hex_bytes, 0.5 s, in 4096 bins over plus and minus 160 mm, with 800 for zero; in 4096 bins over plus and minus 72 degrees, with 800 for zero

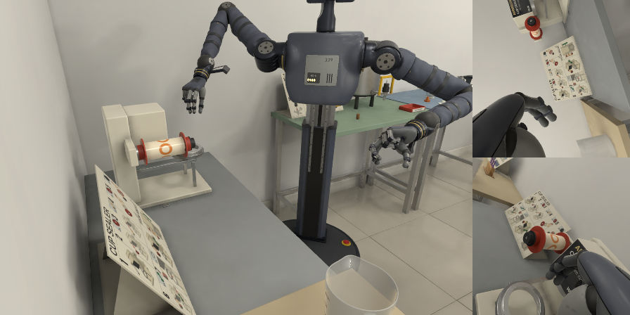R -167 332 1246, -7 96 -25, -33 -26 -91, 55, tips 15 11 125, 24 82 125, 6 82 126, -10 40 66, -21 39 60. L 439 388 840, -31 35 -88, 95 12 -29, 58, tips 15 -10 124, 24 -83 125, 7 -83 125, -10 -40 66, -21 -39 59. Base. Camera 634, -1 40 92, 100 2 0

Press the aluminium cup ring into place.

done
